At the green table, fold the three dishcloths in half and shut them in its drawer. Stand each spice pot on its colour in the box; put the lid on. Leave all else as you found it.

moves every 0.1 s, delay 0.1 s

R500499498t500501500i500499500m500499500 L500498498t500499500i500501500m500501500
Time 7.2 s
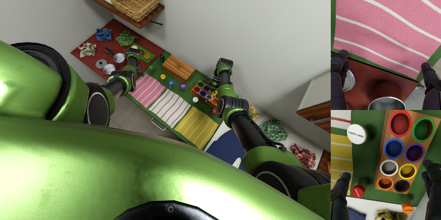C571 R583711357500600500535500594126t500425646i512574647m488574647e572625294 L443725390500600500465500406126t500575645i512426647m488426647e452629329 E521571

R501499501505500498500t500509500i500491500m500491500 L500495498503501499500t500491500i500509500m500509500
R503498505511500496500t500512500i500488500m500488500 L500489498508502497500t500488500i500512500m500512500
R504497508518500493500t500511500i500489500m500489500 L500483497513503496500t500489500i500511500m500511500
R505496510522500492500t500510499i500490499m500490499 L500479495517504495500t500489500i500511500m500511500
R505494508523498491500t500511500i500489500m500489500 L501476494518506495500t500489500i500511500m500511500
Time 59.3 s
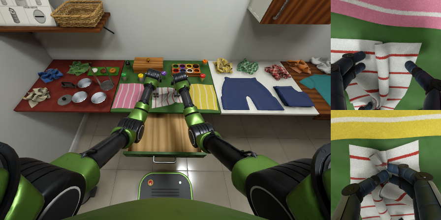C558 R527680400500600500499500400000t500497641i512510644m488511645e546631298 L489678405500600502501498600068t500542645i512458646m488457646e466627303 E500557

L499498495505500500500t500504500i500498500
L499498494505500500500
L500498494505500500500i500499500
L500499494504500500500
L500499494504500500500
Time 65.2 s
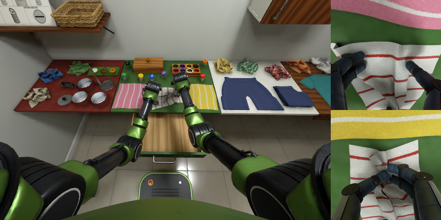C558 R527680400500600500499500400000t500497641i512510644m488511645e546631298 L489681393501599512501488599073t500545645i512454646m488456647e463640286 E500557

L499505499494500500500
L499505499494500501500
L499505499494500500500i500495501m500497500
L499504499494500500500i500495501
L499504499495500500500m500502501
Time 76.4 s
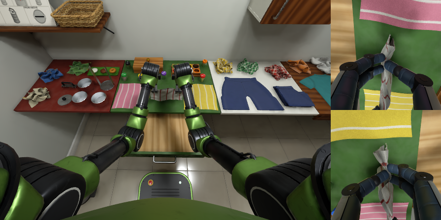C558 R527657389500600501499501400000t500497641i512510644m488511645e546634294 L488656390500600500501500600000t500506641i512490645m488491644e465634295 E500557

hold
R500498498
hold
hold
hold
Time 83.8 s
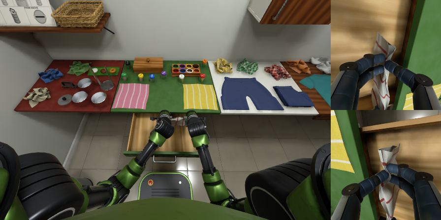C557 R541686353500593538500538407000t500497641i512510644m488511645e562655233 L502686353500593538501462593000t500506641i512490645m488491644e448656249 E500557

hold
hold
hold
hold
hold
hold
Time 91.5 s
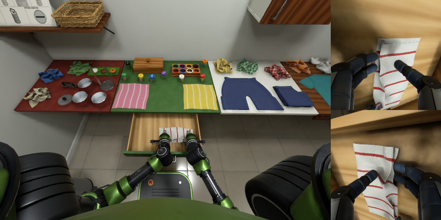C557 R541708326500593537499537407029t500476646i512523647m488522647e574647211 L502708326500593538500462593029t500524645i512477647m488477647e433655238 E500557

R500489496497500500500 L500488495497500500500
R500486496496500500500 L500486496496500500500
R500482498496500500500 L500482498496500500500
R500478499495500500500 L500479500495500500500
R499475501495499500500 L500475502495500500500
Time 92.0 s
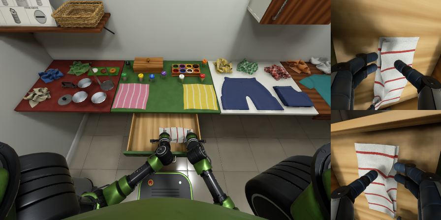C557 R541704325500594534499534406029t500476646i512522647m488522647e574647210 L502704325500594534500466594029t500524645i512477647m488477647e433655237 E500557

R499472503494499500500 L499472503494500500500
R496470507493500500500 L496469506493500500500
R493467511493500500500 L492467510493500500500
R488464516493500500500 L487465516493500500500
R484462519492500499500 L484463520493500500500
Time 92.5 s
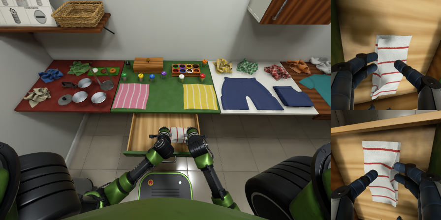C557 R540693326500597526499526403029t500476646i512522647m488522647e571649214 L501693326501597526500474597029t500524645i512477647m488477647e436655239 E500557

R481461522492500499500 L482461522492500500500
R480460523492500500500 L481460524492500500500
R480460524492500500500 L480460524492500501500
R481460523492500500500 L480461523493500501500
R483465520493500500500 L483466520494500501500
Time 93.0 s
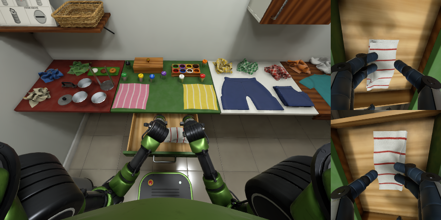C557 R533678334500599516500516401029t500476646i512522647m488522647e564655233 L494678334501599516500484599029t500524645i512477647m488477647e444656245 E500557

R486472515494500500500 L486472516495500500500
R491482509 L492482510
L496490504
hold
hold
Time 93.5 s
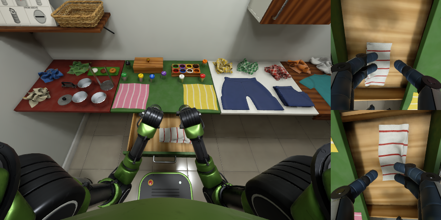C557 R524668338501600509499509400029t500476646i512522647m488522647e553656246 L485668339501600509501491600029t500524645i512477647m488477647e445656252 E500557

hold
hold
B500499500
B500492500
B500479500
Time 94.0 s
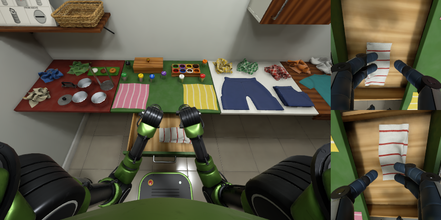C557 R529668340501600509500509400029t500476646i512522647m488522647e558656248 L490668340500600509500491600029t500524645i512477647m488477647e451656253 E500557

B500464500
L505499499 B500451500
B500442500
B500438501
B500439501
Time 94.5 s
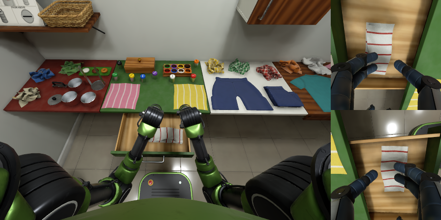C558 R531669335500600509499509400029t500476646i512522647m488522647e556658243 L492669335500600509500491600029t500524645i512477647m488477647e449657248 E500557

B500445500
B500454500
B500467500
B500482500
hold
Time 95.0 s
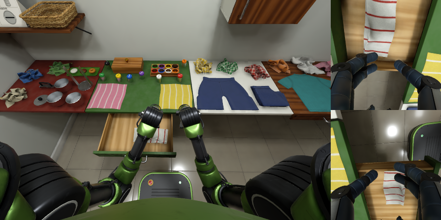C557 R527669338500600509501509400029t500476646i512522647m488522647e555657247 L488668337500600509499491600029t500524645i512477647m488477647e448657250 E500557

hold
hold
hold
hold
hold
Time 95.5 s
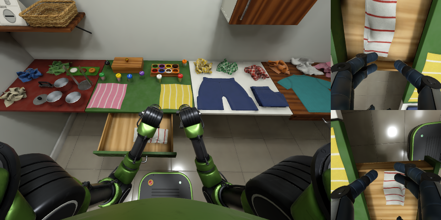C558 R525669336501600509499509400029t500476646i512522647m488522647e555657245 L486669337501600509500491600029t500524645i512477647m488477647e447657250 E500557

hold
hold
hold
R502498508t500495500i500505500m500505500 L502498508t500505500i500495500m500495500
R505496519499500500500 L505496519499500500500
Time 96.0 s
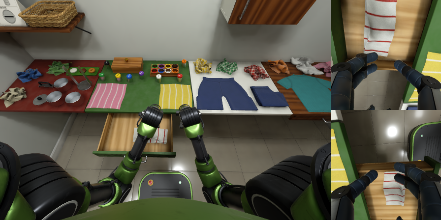C557 R527669338500600509501509400029t500476646i512523647m488523647e557657247 L487668337500600509499491600029t500524645i512477647m488477647e450657250 E500557

R509493535 L508494535
R512491548498500500500t500498500m500502500 L511492547498500500500
R514490556498500500500i500501500 L512491555498500500500
R515489559498500500500 L513489559497500500500
R516489559498500500500 L513489559
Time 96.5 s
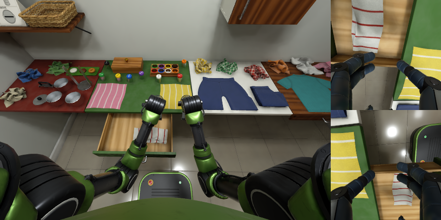C557 R530666353500600506501506400039t500471646i512527647m488527647e553656259 L491666353500600507499493600039t500529645i512473647m488472647e456655262 E500557

R516488559498500500500 L513488559498500500500
R515490560 L513490559498500500500
R513491560499500500500 L512492560498500500500
R512494561499500500500 L511494561498500500500
R510496561498501500500 L510496562
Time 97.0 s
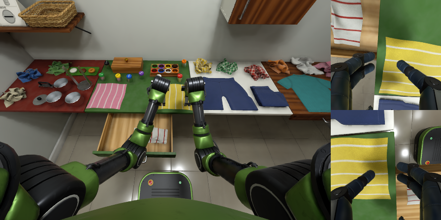C557 R533662376500600503500503400039t500471646i512528647m488527647e546649280 L493662376500600503500497600039t500529645i512473647m488472647e461646284 E500557

R508498561 L510497562499500500500
R507498551499501500500 L509498558499500500500
R504499533 L506499542
L503499523
hold
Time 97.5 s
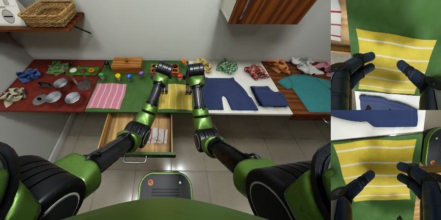C557 R536662395500600500499500400039t500471646i512528647m488527647e546639298 L497662396500600500500500600039t500529645i512473647m488472647e466633302 E500557

hold
hold
hold
hold
hold
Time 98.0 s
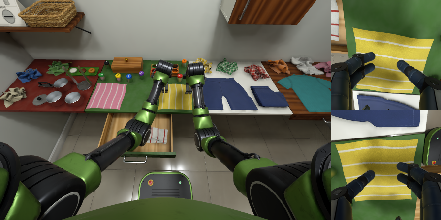C557 R536662396500600501499501400039t500471646i512528647m488527647e546639299 L497662399500600501500499600039t500529645i512473647m488472647e466632304 E500557

R500504501500501500500 L500504501
R501510503500502500500 L501510503
R503519507500503500500 L502519506
R504526511499503500500 L503527509499500500500
R505531513499504500500 L503531511
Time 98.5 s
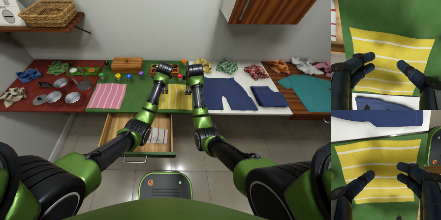C557 R537665398500600501497501400039t500471646i512528647m488527647e546639299 L497665400500600500500500600039t500529645i512473647m488472647e466631304 E500557

R505533514499504500500 L503533511499501499500
R505532512500504500500 L503533510
R504531510500503500500 L502531508
R503527507 L502527506500500500500
R502524505500502500500 L501524504
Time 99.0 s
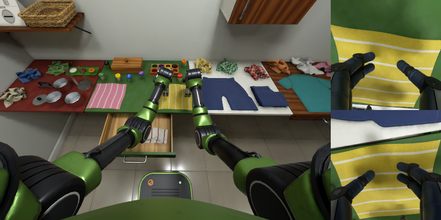C557 R538678403500600499492499400039t500471646i512528647m488527647e547637301 L499678404500600499501501600039t500529645i512473647m488472647e467629306 E500557

R501519502 L501519501
R500515501 L500516499
R500511500 L500512499
R499509499 L499510499
R499507499 L499507499
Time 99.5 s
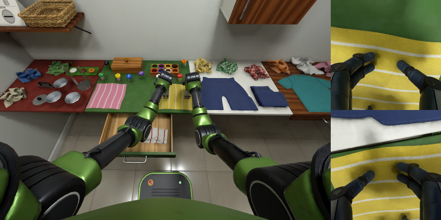C557 R539685404500600499490499400039t500471646i512528647m488527647e547637301 L499686405500600499501501600039t500529645i512473647m488472647e467628307 E500557

R499505499 L499504499
hold
hold
hold
Rt500505500i500495500m500495500 Lt500495500i500505500m500506500
L500502499
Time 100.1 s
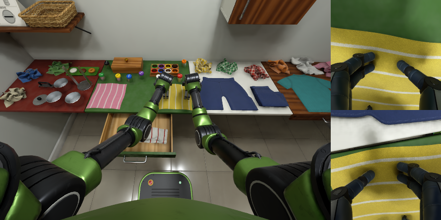C557 R541687405500600500492500400039t500471645i512528647m488527647e550638302 L501687406500600499499501600039t500529645i512473647m488472647e471628308 E500557

Li500505500
Rt500505500i500495500m500494500 Lt500495500i500505500m500501499
Rt500506500i500495500m500494500 Lt500495500i500505500
Rt500501500i500495500 Lt500495500i500505500
Ri500495500m500498500 Lt500495500i500505500
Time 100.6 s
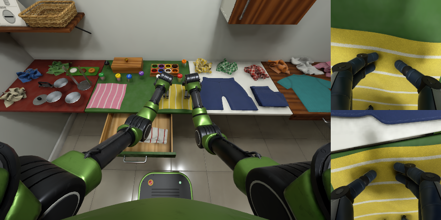C557 R541687405500600500492500400031t500475646i512521647m488525647e550638302 L501687406500600499499501600030t500524646i512479647m488474647e471628308 E500557

Ri500495500m500499499 Lt500500499i500505500
Ri500495500m500499499 Li500506500
Ri500494500 Li500506500
Li500506500
Rt500501500i500498499 Lt500501500i500501499
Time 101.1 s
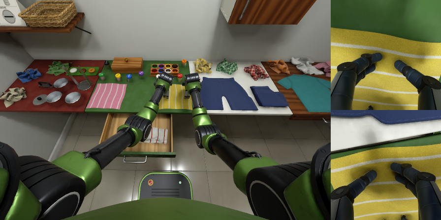C557 R541687405500600499492499400028t500475646i512516647m488524647e550638302 L501687406500600499499501600027t500524645i512486647m488474646e471628308 E500557

Rt500505498i500496498m500497499 Lt500497500i500503499m500503500
Rt500508498i500494498m500494499 L499502500t500494499i500505498m500505499
Rt500509498i500493498m500494499 Lt500493498i500507498m500506499
Lt500493498i500507498m500505499
Rt500506498i500494498m500496499 Lm500504499
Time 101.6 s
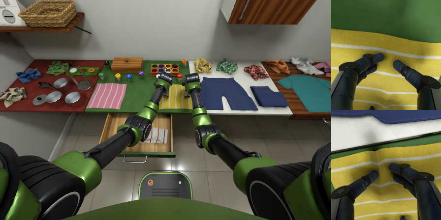C557 R539687405500600499490499400019t500480644i512513646m488519646e547637302 L499687406500600499500501600019t500520644i512490646m488478646e467628308 E500557

Rt500505499i500494499m500496499 Lt500496499i500503499
R500501498 Li500503500m500504500
L500501499t500498500
R500502498t500503500i500498500m500498500 Li500502500m500504500
Rt500497503i500501502m500501502 Lt500498500m500505499
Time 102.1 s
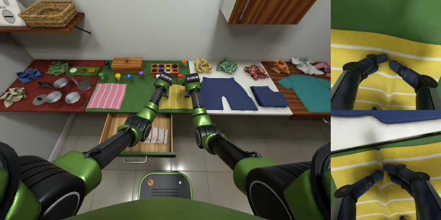C557 R539687405500600499490499400007t500486643i512506645m488515645e547637301 L499687406500600499501501600010t500514643i512495645m488479645e467628308 E500557

Rt500499503i500499502m500499502 Lt500498500i500502499
Rt500500502i500498501m500499501
Rt500502501i500497501m500497501 Lm500505500
R500500500500500500500t500503501i500496501m500496501 L500500500500500500500t500499500i500501500
Rt500504500i500495500m500496500
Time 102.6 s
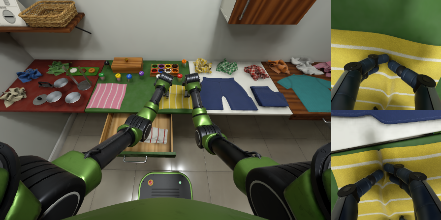C557 R541687405500600500492500400004t500488645i512504647m488512647e550638302 L501688406500600499499501600006t500512643i512497644m488480645e471628308 E500557

Rt500504500i500500499m500495500 Lt500499500i500501500m500505499
R500501500t500505500i500500499m500494500 Lt500499500i500502500m500505499
Rt500505500 Lt500499500m500505499
Rt500505500m500494500 Lt500499500m500505499
Rt500503499i500496499m500496499 Lt500498500m500505499
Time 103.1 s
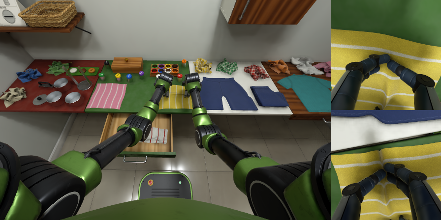C557 R539686405500600500490500400000t500492646i512506648m488508648e547637302 L499687406500600498501502600003t500511643i512499644m488483645e467628308 E500557

Rt500507497i500492497m500493497 Li500501500m500505499
Rt500510495i500489496m500490496 Li500502500
Rm500491496 Lm500505499
Lt500498499
Li500502499
Lt500495498i500505498m500506499
L499499499t500488494i500511495m500511496
L499497499499500500500t500483491i500515492m500515494
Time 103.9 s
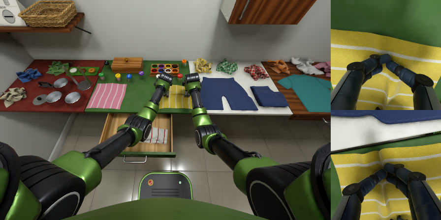C557 R539686405500600500490500400000t500492646i512505648m488506647e547637302 L499687406500600499501501600000t500508642i512500644m488489645e467628308 E500557

L499495500t500484491i500515492
L499493500498500500500t500486493i500515492m500508497
L499494500t500506505i500498502m500495505
L500495500i500498503
L500496500499499500500t500504504i500499502m500498504
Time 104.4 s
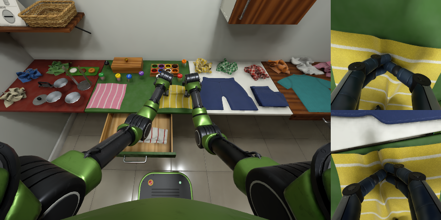C557 R539686405500600500490500400000t500492646i512505648m488506647e547637301 L499686406500600497501503600000t500505643i512500646m488494644e467627309 E500557

Lt500500502i500496500m500502501
Lt500501500i500498499m500501499
Lt500499500i500499499m500502499
R500499499
Lt500499500
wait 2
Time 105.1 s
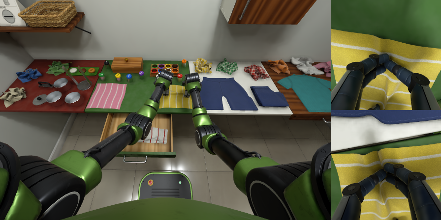C557 R539686405500600499490499400000t500492646i512505648m488506647e547637301 L499685406500600496500504600000t500506644i512498646m488494646e468626309 E500557

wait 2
Lt500505501i500495501m500495501
Lt500516501i500485501m500485501
Lt500524501i500480500m500479500
Lt500520500i500477500m500480500
Lt500512500
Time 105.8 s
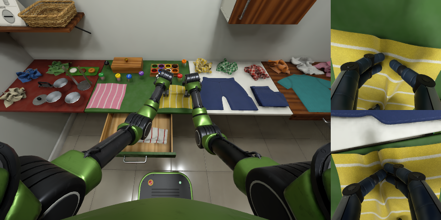C557 R539686404500600499490499400000t500492646i512505648m488506647e547637301 L499685406500600496500504600018t500519646i512486647m488483647e468626309 E500557

hold
hold
hold
hold
L500499501
L500499503
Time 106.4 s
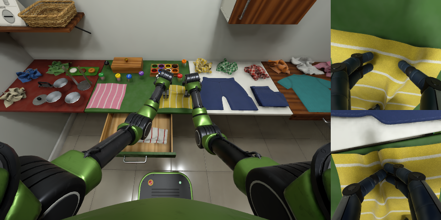C557 R539686404500600499490499400000t500492646i512505648m488506647e547637301 L499685406500600496500504600044t500531646i512470647m488470647e468626309 E500557

L499499505
L499500506500501500500
L499501504
L500503502
L499504500
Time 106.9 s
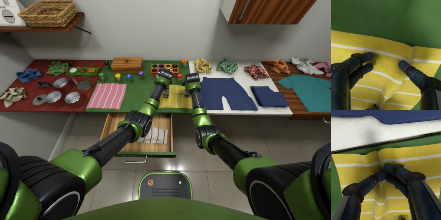C557 R539686404500600499490499400000t500492646i512505648m488506647e547637301 L499685408500600496500504600044t500531646i512470647m488470647e468624311 E500557

L499504499
L499503499
L499504499t500501500
Lt500502500
hold
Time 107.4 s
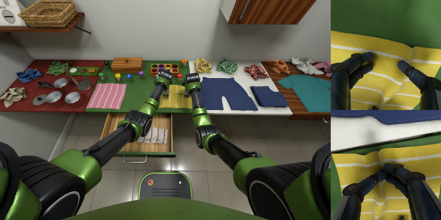C557 R541687405500600499492499400000t500492646i512505648m488505647e550638302 L501687408500600496499504600043t500529645i512470647m488470647e471624312 E500557

Lt500503501
Lt500504501
Lt500505501
hold
Lt500499501i500505500m500504500
L499503498500500500500t500497501m500505500
L499503498501500500500t500496501i500505500m500505500
L499504497t500496500i500505500m500505500
Lt500495500i500505500m500505500
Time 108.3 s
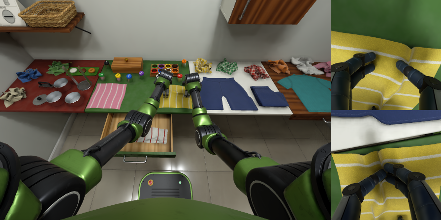C557 R539686405500600499490499400000t500492646i512505648m488505647e547637301 L499687409500600497501503600035t500526645i512474647m488474647e468624312 E500557

Li500505500m500505500
Lt500495500i500506500m500505500
L499504498500500500500t500495500m500505500
Lt500495500i500501500m500505500
Lt500495500m500505500
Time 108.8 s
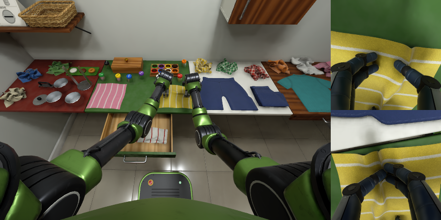C557 R541687405500600500492499400000t500492646i512505648m488505647e550638302 L501687409500600498499502600027t500522646i512476647m488481647e471625311 E500557

Lt500494500m500505500
Lm500505500
L499505497t500494500m500505500
Lt500493499i500502499m500505500
Lt500493499m500505500
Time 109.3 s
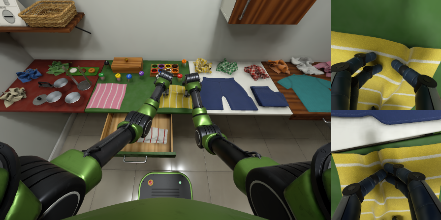C557 R539686405500600499490499400000t500492646i512505648m488505647e547637301 L499687409500600499501501600020t500518646i512475647m488488647e468624311 E500557

Lt500492499m500505500
Lm500505500
Lt500493499m500506500
Lt500492499m500506500
hold
